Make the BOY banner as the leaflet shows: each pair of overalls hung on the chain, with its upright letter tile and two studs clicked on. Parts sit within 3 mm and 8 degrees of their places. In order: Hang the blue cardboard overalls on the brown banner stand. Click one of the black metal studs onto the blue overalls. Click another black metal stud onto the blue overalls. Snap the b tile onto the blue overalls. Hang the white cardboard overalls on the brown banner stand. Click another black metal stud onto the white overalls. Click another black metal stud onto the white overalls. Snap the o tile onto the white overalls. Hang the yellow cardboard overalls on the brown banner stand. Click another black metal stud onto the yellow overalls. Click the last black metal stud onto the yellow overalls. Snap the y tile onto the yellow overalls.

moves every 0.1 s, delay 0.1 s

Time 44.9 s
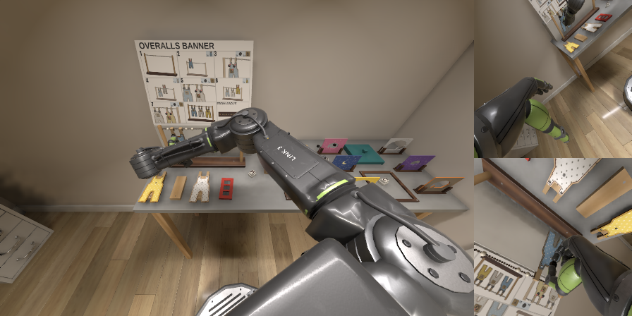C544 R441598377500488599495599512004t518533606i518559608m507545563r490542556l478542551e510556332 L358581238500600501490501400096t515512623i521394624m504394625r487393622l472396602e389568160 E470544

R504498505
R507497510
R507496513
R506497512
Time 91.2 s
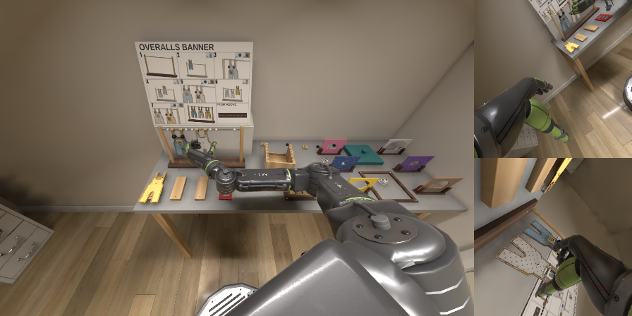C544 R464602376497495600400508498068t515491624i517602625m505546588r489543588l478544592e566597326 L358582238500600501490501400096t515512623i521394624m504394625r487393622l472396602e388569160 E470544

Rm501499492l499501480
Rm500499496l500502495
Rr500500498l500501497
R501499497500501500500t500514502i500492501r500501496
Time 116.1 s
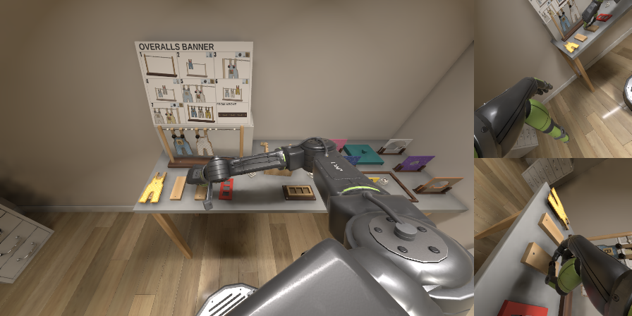C544 R463635352507590543401500517004t518533606i518559608m506545563r490542556l478542551e560580336 L358582238500600501490501400096t515512623i521394624m504394625r487393622l472396602e388569160 E470544

R501501500
R501501500
R501502500
R502502499
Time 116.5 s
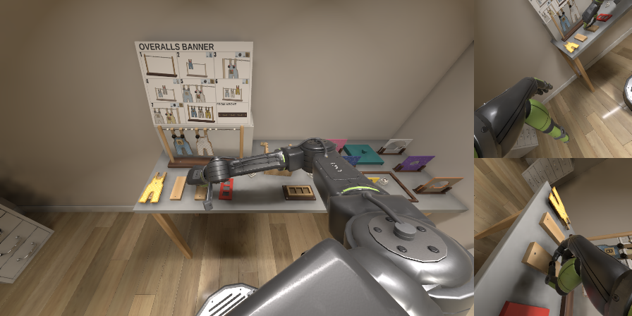C544 R463636352507590543401500517004t518533606i518559608m506545563r490542556l478542551e560580335 L358582238500600501490501400096t515512623i521394624m504394625r487393622l472396602e388569160 E470544

R502502499
R501502500
R501499500
hold
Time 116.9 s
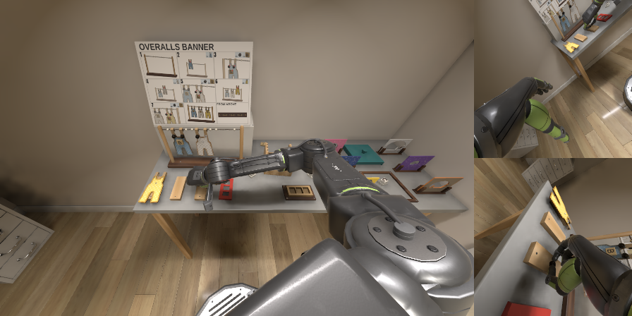C544 R463637352507590543401500517004t517533606i518559608m506545563r490542556l478542551e559581335 L358582238500600501490501400096t515512623i521394624m504394625r487393622l472396602e388569160 E470544

hold
hold
hold
hold
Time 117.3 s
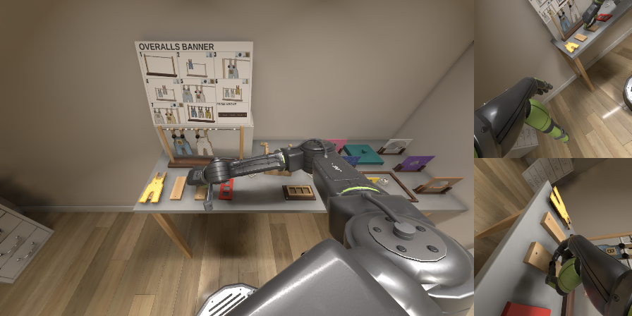C544 R463637352507590543401500517004t517533606i518559608m506545563r490542556l478542551e560581335 L358582238500600501490501400096t515512623i521394624m504394625r487393622l472396602e388569160 E470544

Rt500504498i501495497r500501500
Rt500501499i500498499
Rt500499500i500501500r500499500
Rt500496500i500503500r500499500
Rt500494501i500505500
Rt500494501i499507500m500499505r500499504l500499504
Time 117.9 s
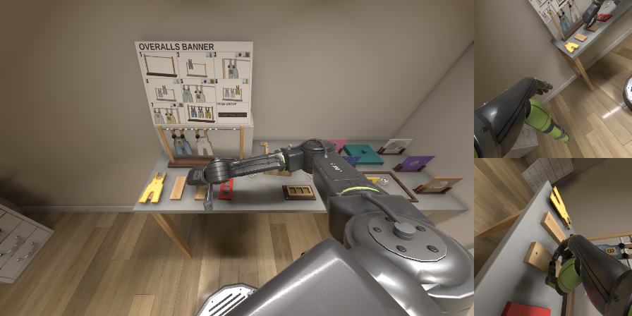C544 R463637352507590543401500517008t517530606i518561608m506545563r490542556l478542551e560581335 L358582238500600501490501400096t515512623i521394624m504394625r487393622l472396602e388569160 E470544

Rt500497500m500498507l500499503
Rm500498507r500499507l501498505
R501498500m500500506l500500503
R501493500m500500504r500500504l500501503
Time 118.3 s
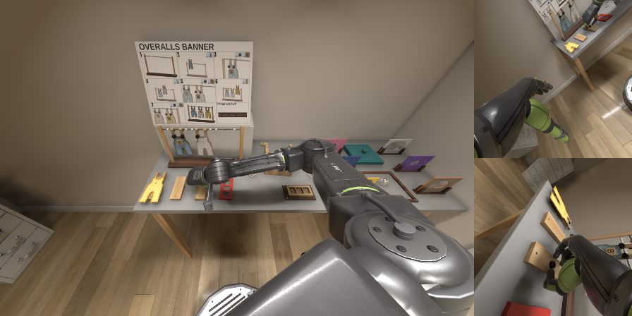C544 R463637352507590543401500517014t517526606i517567608m506543570r491540562l478540555e560581335 L358582238500600501490501400096t515512623i521394624m504394625r487393622l472396602e388569160 E470544

R501490499m500500503l500500502
R502492499r500500502l501499503
hold
R501499500
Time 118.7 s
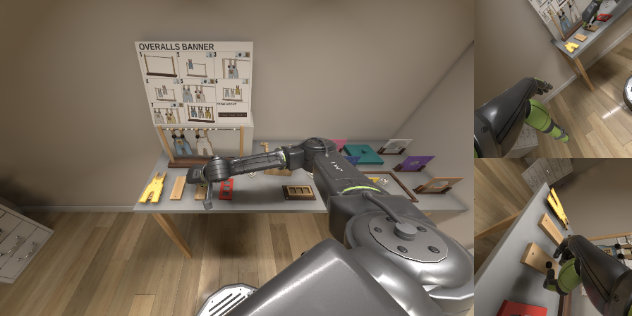C544 R464634352507590543401500517014t517526606i517568608m506543574r491540565l478540558e560580336 L358582238500600501490501400096t515512623i521394624m504394625r487393622l472396602e388569160 E470544

hold
hold
hold
R501499499495501501500
R502498499488503502500
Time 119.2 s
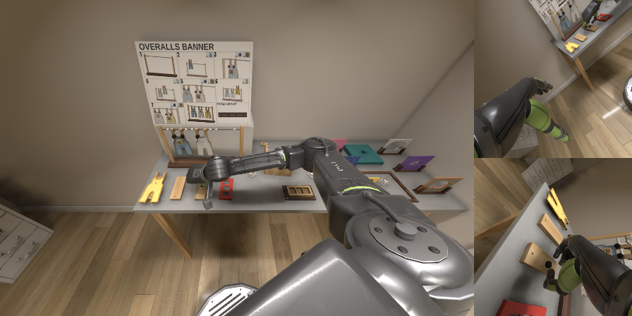C544 R463634352507591540402500518014t517526606i517568608m506543574r491540566l479539560e560579336 L358582238500600501490501400096t515512623i521394624m504394625r487393622l472396602e388569160 E470544

R503498499479505503500
R503499498473505505500
R503498499477505506500
R502497499485503505500
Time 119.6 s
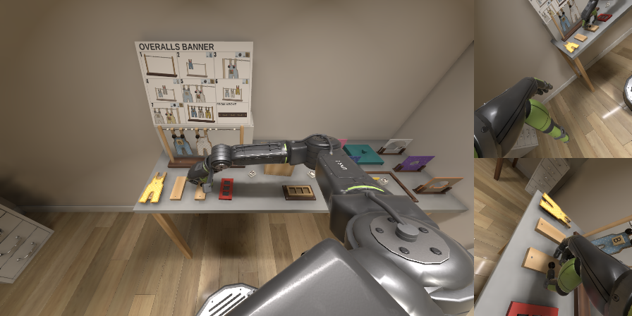C544 R464634350503599511403501524014t517526606i517568608m506543574r491540566l479539560e562578336 L358582238500600501490501400096t515512623i521394624m504394625r487393622l472396602e388569160 E470544

R502499498492501502500
R501499499497501501500
hold
hold
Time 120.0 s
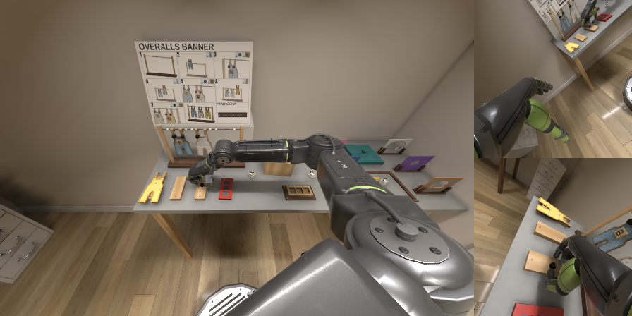C544 R464634350500600500403500526014t517526606i517568608m506543574r491540566l479539560e563577336 L358582238500600501490501400096t515512623i521394624m504394625r487393622l472396602e388569160 E470544

hold
hold
R502500500
R503500499
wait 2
R501499500
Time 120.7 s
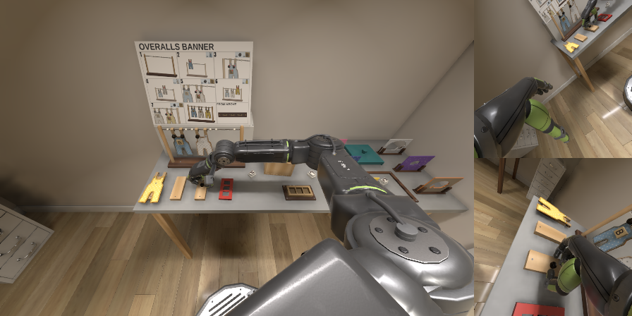C544 R464634350500600500403500526014t517526606i517568608m506543574r491540566l479539560e563578335 L358582238500600501490501400096t515512623i521394624m504394625r487393622l472396602e388569160 E470544

hold
R500501501
R500503503
R500506505500499500500
R499507505
R499506504
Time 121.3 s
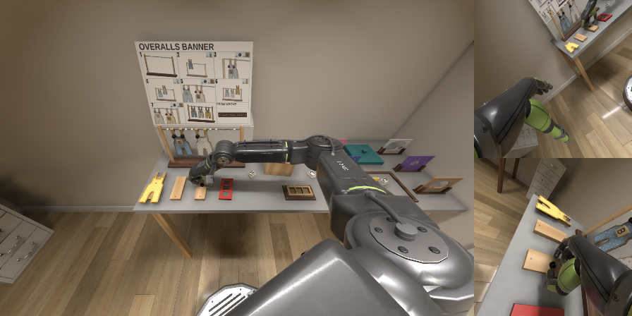C544 R464637351500600500403500525014t517526606i517568608m506543574r491540566l479539560e562579335 L358582238500600501490501400096t515512623i521394624m504394625r487393622l472396602e388569160 E470544

R500504502
R501502500
hold
hold
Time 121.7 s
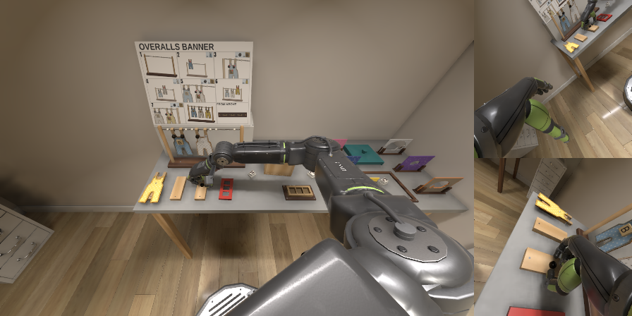C544 R463638352500600500403500525014t517526606i518567607m506543574r491540566l479539560e562579335 L358582238500600501490501400096t515512623i521394624m504394625r487393622l472396602e388569160 E470544

R502499499
R503497498t500505500i500495500
hold
Ri501495500
Rt500502500i501495500
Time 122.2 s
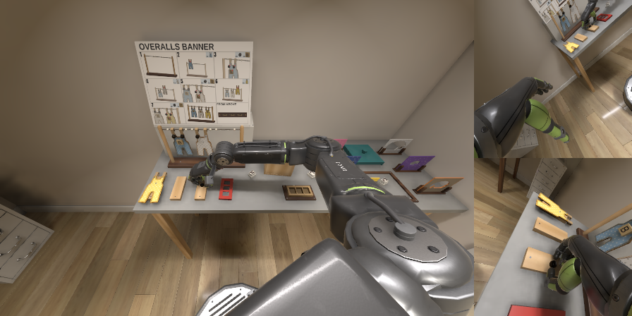C544 R464638352500600500403500525009t517530606i518563608m506543574r491540566l479539560e562579335 L358582238500600501490501400096t515512623i521394624m504394625r487393622l472396602e388569160 E470544

Ri501495500
Rt500502500i500495500
Rt500500499i500499499
R501499500t500502498i500498498m500500498r499500498l500500499
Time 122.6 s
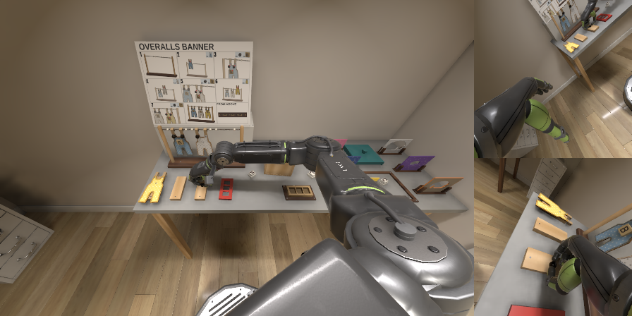C544 R463637352500600500403500525005t517531607i518559608m506543574r491540566l479539560e562579335 L358582238500600501490501400096t515512623i521394624m504394625r487393622l472396602e388569160 E470544

Rt501505497i501496497m500500497r500500497l500500497
Rm500500497r500500497
R501498500t500505498i501493497m500500497r500500497l501500497
R501491500t500505498m500500497r500500497
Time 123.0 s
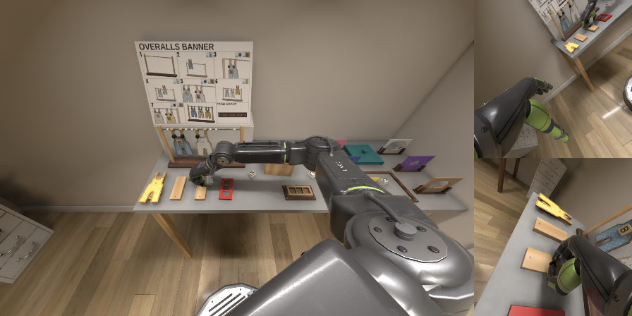C544 R463637352500600500403500525003t518533606i518559608m506543571r490540563l479539557e562579335 L358582238500600501490501400096t515512623i521394624m504394625r487393622l472396602e388569160 E470544

R501483499501499500500m500500497r500500497l501501498
R501476499508492499500m500500497r500500497l500500498
R502472500516483498500
R502472502522476496500m500500497r500501497l500500498e500480505
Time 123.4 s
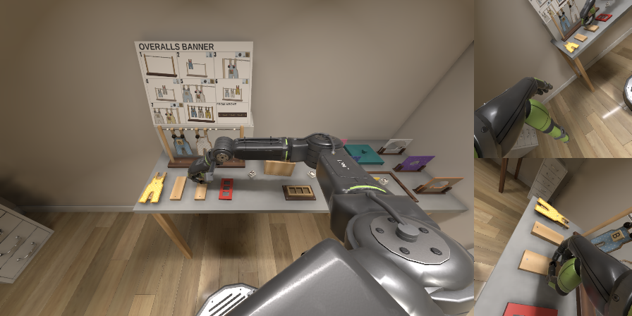C544 R463629352501600509401499516003t518533606i518559608m506543567r490540559l479540554e563574336 L358582238500600501490501400096t515512623i521394624m504394625r487393622l472396602e388569160 E470544

R502475502527472493500e499479505
R502476503529471490500e494480505
R502478504528472487500m500501498r499501499l500501499e491481505
R502480505528474483500e487478506
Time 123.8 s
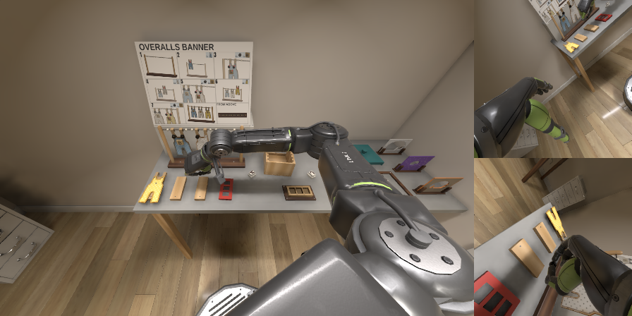C544 R464619355501590544402510481003t518533606i518559608m506543565r491541557l479540552e562568338 L358582238500600501490501400096t515512623i521394624m504394625r487393622l472396602e388569160 E470544

R503482506529476481500
R503482507529479478500m500501499r500502499l500501499
R504482509529481476500i502492496
R504485511528484474500
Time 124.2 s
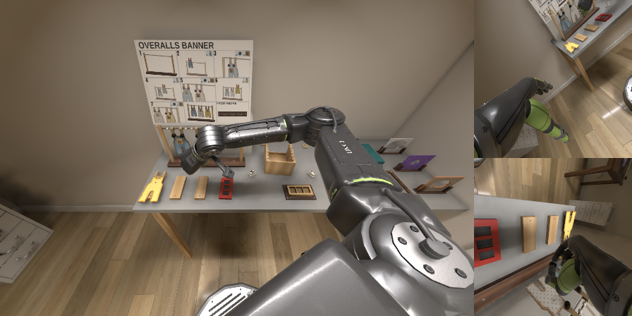C544 R464609359501562579423551461004t518533606i518559608m506545563r490542556l478541551e555557340 L358581238500600501490501400096t515512623i521394624m504394625r487393622l472396602e388568160 E470544

R504486513529487472500
R503487516529491471500e463481499
R503488519529494471500e462483497
R503491521526497474500e463490495
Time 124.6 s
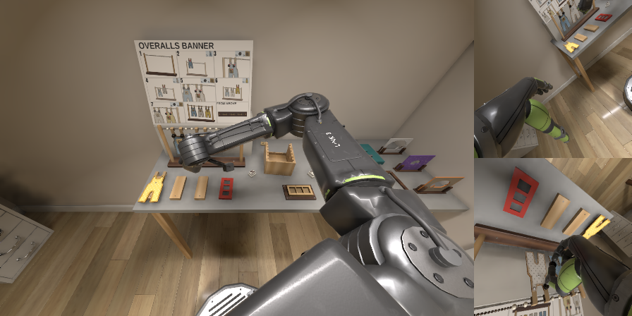C544 R465602365500522598461590480004t518533606i519559608m506545562r490543556l478542551e542549341 L358581238500600501490501400096t515512623i521394624m504394625r487393622l472396602e388568160 E470544

R503496522522500477500
R502498520514501486500
R502500516506500494500
R502500509
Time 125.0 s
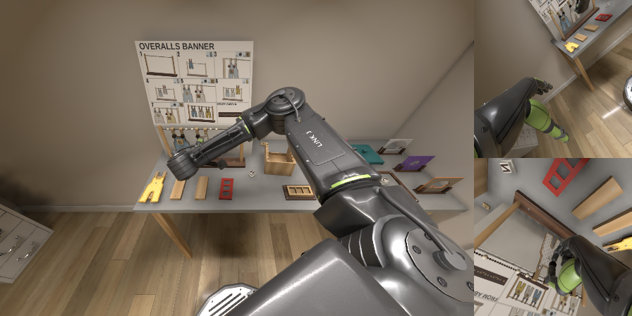C544 R466598375500489599494599511004t518533606i519559608m506545562r490543556l478542551e530547339 L358582238500600501490501400096t515512623i521394624m504394625r487393622l472396602e389569160 E470544

hold
hold
hold
hold
hold
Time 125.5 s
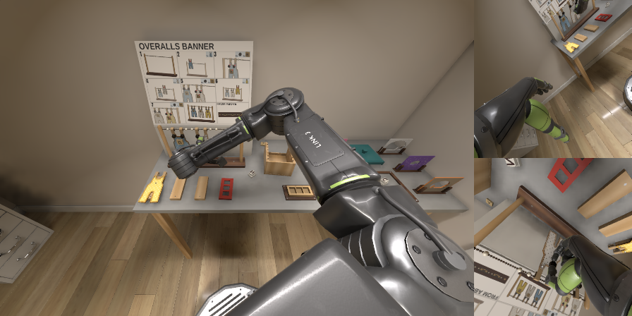C544 R466598377500488599495599512004t518533606i519559608m506545562r490543556l478542551e530547339 L358582238500600501490501400096t515512623i521394624m504394625r487393622l472396602e389569160 E470544

R504499505
R506498511
R506497512
R505497511501500500500
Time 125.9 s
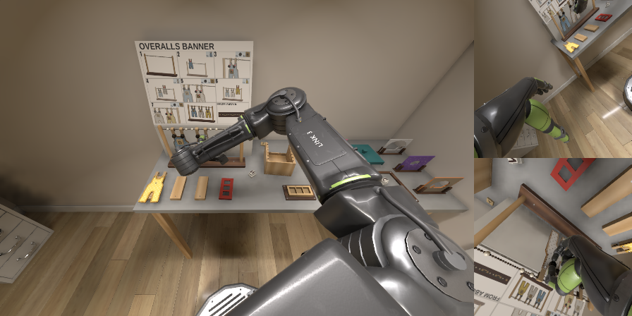C544 R467598381500488599495599512004t518533606i519559608m506545562r490543556l478542551e532547339 L358582238500600501490501400096t515512623i521394624m504394625r487393622l472396602e388569160 E470544

R503498509
R502499507
R501499505
R501499505501500500500
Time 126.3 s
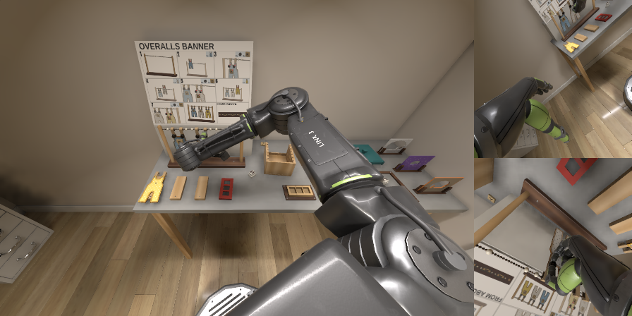C544 R468598384500487599495599513004t518533606i519559608m506545562r490543556l478542551e533547339 L358582238500600501490501400096t515512623i521394624m504394625r487393622l472396602e389569160 E470544

R501501506507500500500
R501502507514500500500
R501502507517500501500
R501501506516500501500
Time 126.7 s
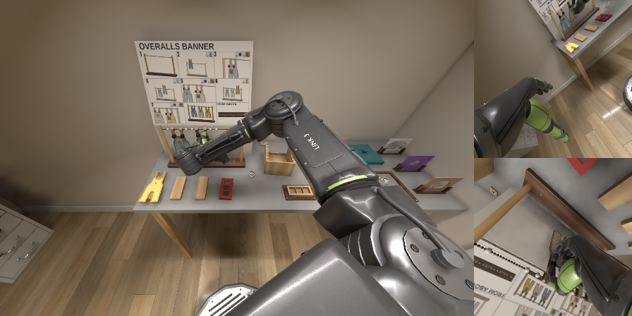C544 R468598388500470595495595530004t518533606i519559608m506545562r490543556l478542551e530551339 L358582238500600501490501400096t515512623i521394624m504394625r487393622l472396602e388569160 E470544

R502500504510499500500
R502499502
R502499502
hold
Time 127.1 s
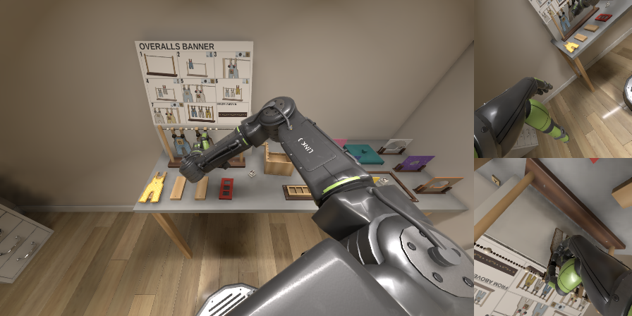C544 R468598388499462592495592538004t518533606i519558608m506545562r490543556l478542551e528552339 L358582238500600501490501400096t515512623i521394624m504394625r487393622l472396602e388569160 E470544

hold
R502499503t500510495i501488492m500500501r500500501l500500501
R502498504t501516492i503483488
R502497506t501517491i504482488
R502497508r500500499l501500500
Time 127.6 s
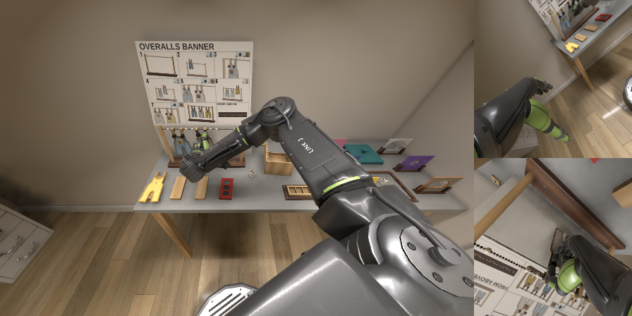C544 R468598389499462592495592538004t518533606i518559608m506545563r490543557l478542552e528552340 L358582239500600501490501400096t515512623i521394624m504394625r487393622l472396602e388568161 E470544

R502496510
R502495512
R502495512
R502496511
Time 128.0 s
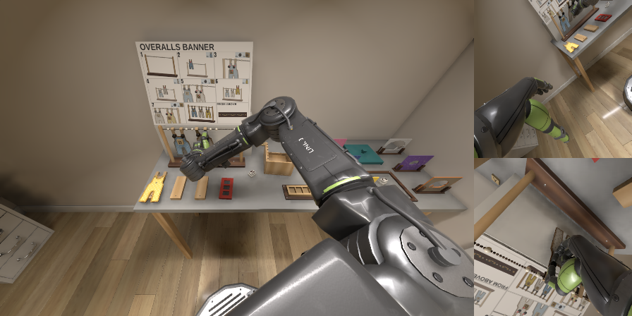C544 R467597390499462592495592538004t518533606i519559608m506545563r490543556l478542551e529552340 L358582239500600501490501400096t515512623i521394624m504394625r487393622l472396602e388569161 E470544

R502497507
R502499502e496496499
R502500498e495499499
R502501496e496500499
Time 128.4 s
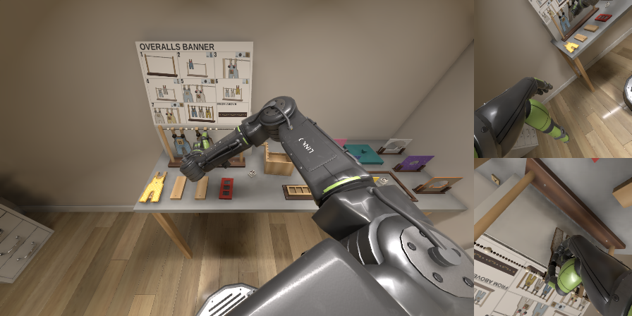C544 R468598389499461592495592538004t518533606i519558608m506545563r490543556l478542551e528552339 L358582239500600501490501400096t515512623i521394624m504394625r487393622l472396602e388568161 E470544

R502501496t501518489m500500499l500500499e496500499
R502501497e499502500
hold
hold
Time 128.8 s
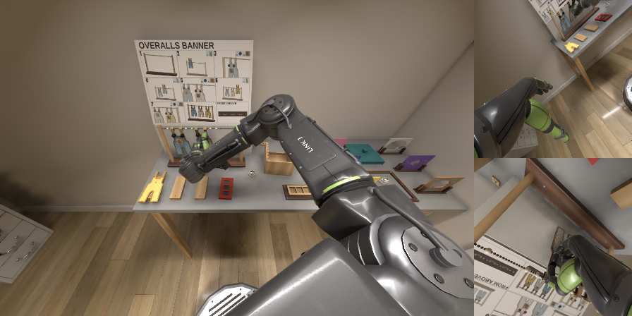C544 R468598387499461592495592538004t518533607i519558608m506545562r490543556l478542551e528552339 L358581238500600501490501400096t515512623i521394624m504394625r487393622l472396602e388568160 E470544

Rt501514491i502486491
hold
R502499500500500500500t501515491i502485490
R502499500
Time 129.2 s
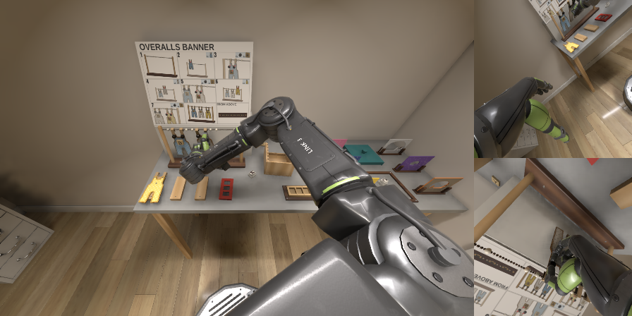C544 R468598388499461592495592538003t519533607i522558609m506545562r490543556l478542550e528552339 L358582238500600501490501400096t515512623i521394624m504394625r487393622l472396602e389569160 E470544

hold
hold
Rt502514492i503486491
Rt501506497i502493497
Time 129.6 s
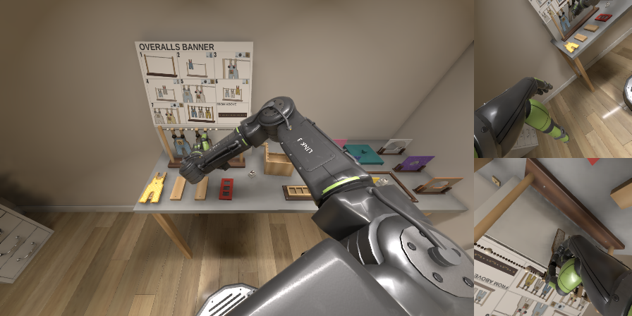C544 R468598388499461592495592538004t517533607i518558609m506545562r490543556l478542550e528552339 L358582238500600501490501400096t515512623i521394624m504394625r487393622l472396602e389569160 E470544

Rt500499500i500501500
Rt499497500i499503500
Rt500495500i499505500
Rt500494501i499507499m500499504r500499502l500499501
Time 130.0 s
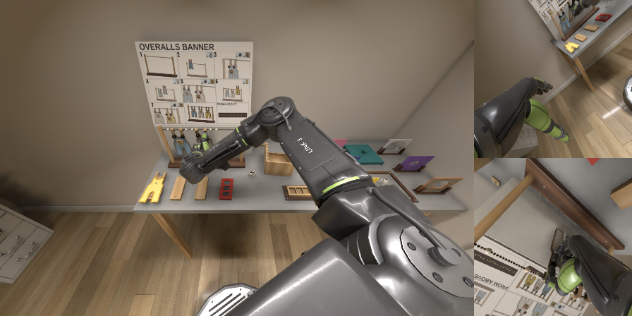C544 R468598387499462592495592538006t517532607i518560609m506545562r490543556l478542550e528552339 L358582238500600501490501400096t515512623i521394624m504394625r487393622l472396602e389569160 E470544

Rt500497500i499505499m500499506r500498506l501498505
Rt500501499i500502499m500500506r500499505l500498504
Rt500502499m500500506r500499503l501499506
R502499498496500500500m500500505r500500502
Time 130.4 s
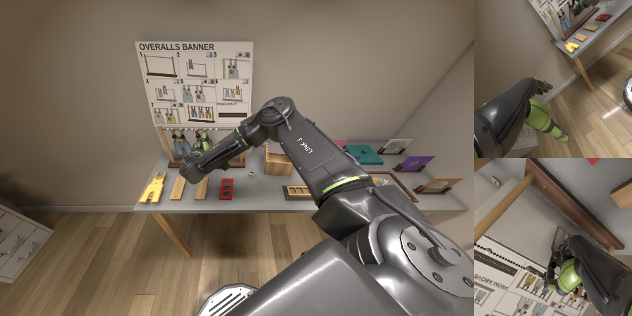C544 R468598387499462592495592538013t517527607i517566608m506544568r490541560l478540554e528552339 L358582238500600501490501400096t515512623i521394624m504394625r487393622l472396602e389569160 E470544

R501498495490500500500m500499504r500500502l501499504
R501497493486500500500r500500502l500500502
R501496494486500500500r500500502l500500501
R501497494488501500500m500500501r500500502
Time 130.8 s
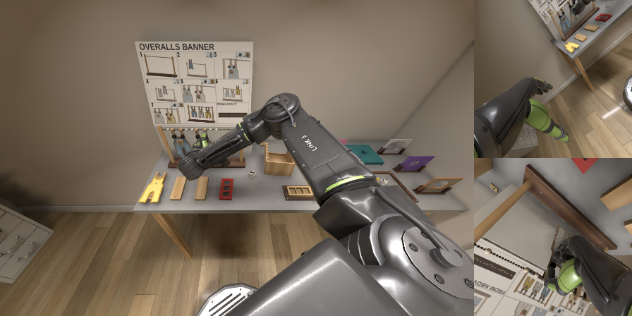C544 R468598386499474597495596526011t517529606i518566608m506543573r490541563l479539559e530550339 L358582238500600501490501400096t515512623i521394624m504394625r487393622l472396602e389569160 E470544

R501498492491501500500
R502498489495500500500r500499501
R502499487t500497500i499502500r500499501
R502500484499500502500t500493502i499506500
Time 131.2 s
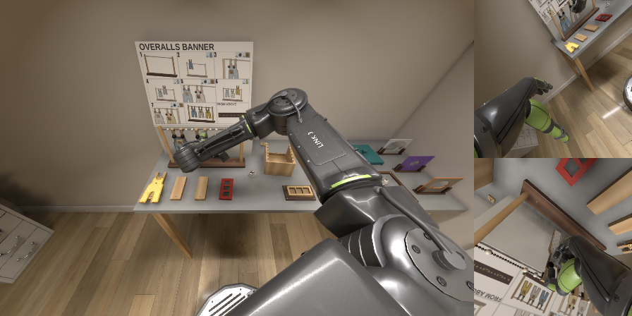C544 R468598382500488599496599512011t517529606i518566608m506543574r490541565l479539559e533547339 L358582238500600501490501400096t515512623i521394624m504394625r487393622l472396602e389569160 E470544

R502500480499500503500t499493501i499506500
R514500479496500509500t499496500
R531500479491499517500
R546500489487500524500
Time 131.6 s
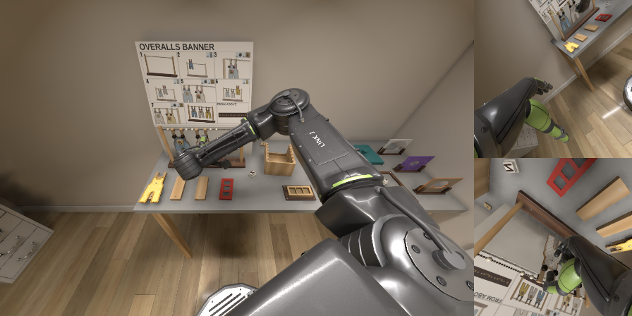C544 R470599374500491600489599509021t517522607i517572608m506543574r490540566l479539559e536548340 L358582238500600501490501400096t515512623i521394624m504394625r487393622l472396602e389569160 E470544

R555501501485501530500e590503492
R557502509483503533500
R554501511483505533500
R551501512483507533500
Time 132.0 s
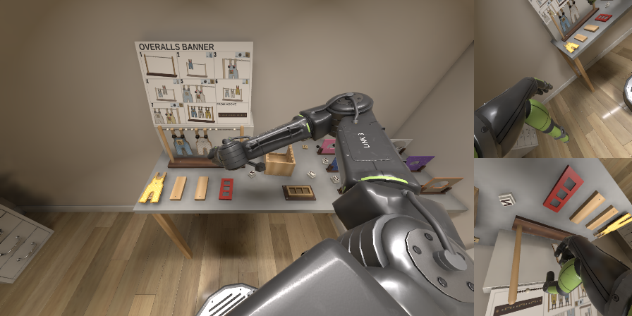C544 R492601373500514599448585489021t516522607i517572608m506543574r490540566l479539559e573550336 L358582238500600501490501400096t515512623i521394624m504394625r487393622l472396602e388569160 E470544

R550500513482510534500
R549500513482512533500
R548501514482514532500
R547502515482517531500
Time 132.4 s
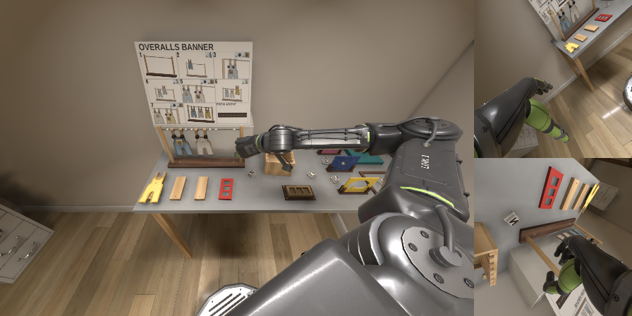C544 R514602379501540592412544481021t516522607i517572608m506543574r490540566l479539559e603554316 L357582238500600501490501400096t515512623i521394624m504394625r487393622l472396602e388569160 E470544

R547503515481519530500
R546503516482521529500
R546504517482524527500
R545505517482525525500
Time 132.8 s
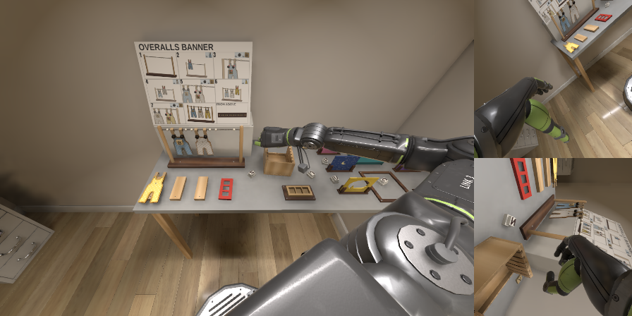C544 R534605385500564577400496504021t516522607i517572608m506543574r490540566l479539559e614556301 L357582238500600501490501400096t515512623i521394624m504394625r487393622l472396602e388569160 E470544

R545506518482527523500
R545507520482529521500e503503492
R544508522481529519500e500503498
R543509524482530516500e497501505
